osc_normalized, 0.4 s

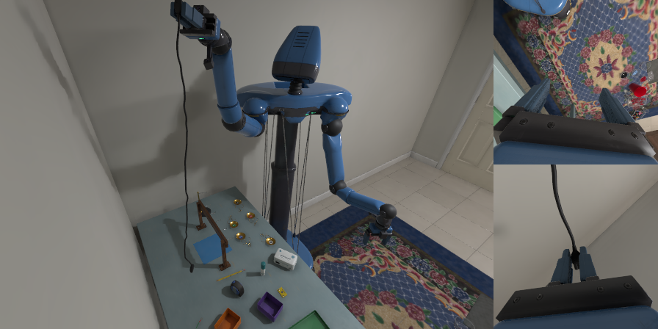R 674 -406 1246, 87 -29 40, 31 95 0, 18. L 482 418 192, 0 0 -100, 0 100 0, 94. Base. Camera 1332 -253 1260, -83 -1 -55, 0 100 -1

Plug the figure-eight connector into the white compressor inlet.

[0.150, 0.776, -0.003, -0.008, 0.004, 0.314, 1.00, 0.000, 0.000, 0.000, 0.000, 0.000, 0.000, -1.00, 0.000, 0.000, 0.000]
